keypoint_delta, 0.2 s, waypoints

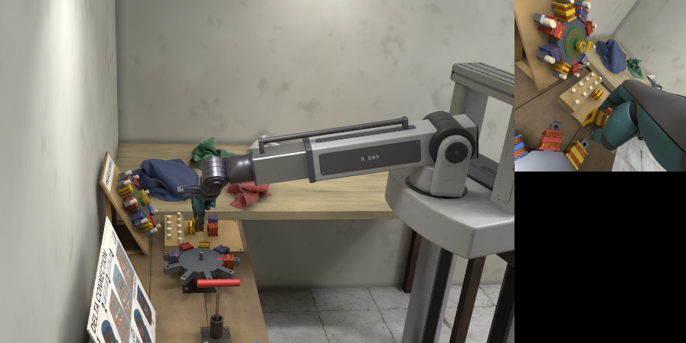R -112 863 1604, 0 100 1, -28 -1 96, 7, tips 15 29 122, 15 70 123, 7 32 72, -8 28 65, -17 31 57. Base. Camera 986, 3 40 92, 100 -7 0

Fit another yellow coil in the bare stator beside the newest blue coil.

R470491459497500505500500490t501511497i501489498m500500498r500500497l500500500 B500500500
